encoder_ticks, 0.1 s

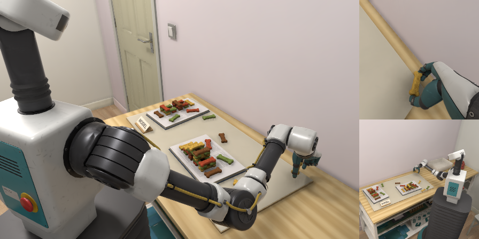R joints 34 33 73 28 -70 2, 579 -497 51, 0 0 -100, 98 -20 0, 55, tips 17 14 124, 24 91 125, 6 78 124, -10 42 56, -22 42 51. Torso joints 320. Base. Camera -285 -496 734, 75 42 -51, 46 -89 -5
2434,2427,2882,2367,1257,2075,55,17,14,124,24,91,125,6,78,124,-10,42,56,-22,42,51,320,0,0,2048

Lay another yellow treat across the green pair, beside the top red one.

2424,2384,2930,2242,1215,2225,41,17,25,123,23,82,125,6,78,124,-10,43,56,-21,41,51,320,0,0,2048
